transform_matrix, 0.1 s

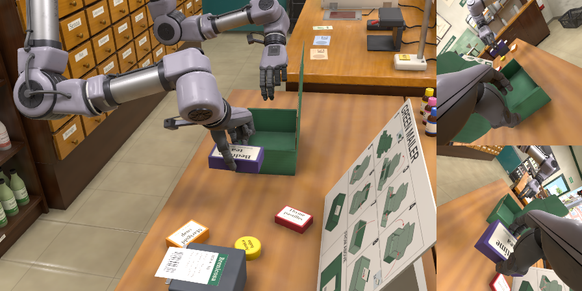R 413 -276 989, 25 8 -97, 2 100 8, 60, tips 15 8 125, 24 83 125, 5 84 125, -12 42 56, -28 39 51. L 427 125 959, 9 -17 -98, 1 99 -17, 50, tips 15 -14 124, 23 -79 125, 5 -79 125, -11 -40 66, -27 -38 60. Base. Camera 613 -1118 1504, -24 84 -49, 97 24 -6
right matrix: -0.968 0.020 0.248 0.413 0.040 0.996 0.077 -0.276 -0.246 0.085 -0.966 0.989; gripper: 0.060; thumb: 0.015 0.008 0.125; index: 0.024 0.083 0.125; middle: 0.005 0.084 0.125; ring: -0.012 0.042 0.056; little: -0.028 0.039 0.051
left matrix: -0.996 0.010 0.086 0.427 -0.004 0.986 -0.167 0.125 -0.087 -0.167 -0.982 0.959; gripper: 0.050; thumb: 0.015 -0.014 0.124; index: 0.023 -0.079 0.125; middle: 0.005 -0.079 0.125; ring: -0.011 -0.040 0.066; little: -0.027 -0.038 0.060
base: 0.000 0.000 0.000

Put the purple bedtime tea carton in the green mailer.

right matrix: -0.969 0.020 0.248 0.411 0.040 0.996 0.078 -0.275 -0.245 0.086 -0.966 0.988; gripper: 0.045; thumb: 0.016 0.020 0.124; index: 0.024 0.077 0.125; middle: 0.005 0.079 0.124; ring: -0.011 0.042 0.057; little: -0.027 0.039 0.051
left matrix: -0.996 0.010 0.085 0.426 -0.004 0.986 -0.166 0.127 -0.086 -0.165 -0.982 0.959; middle: 0.005 -0.078 0.125; ring: -0.011 -0.040 0.067; little: -0.027 -0.038 0.059
base: -0.018 0.005 0.061
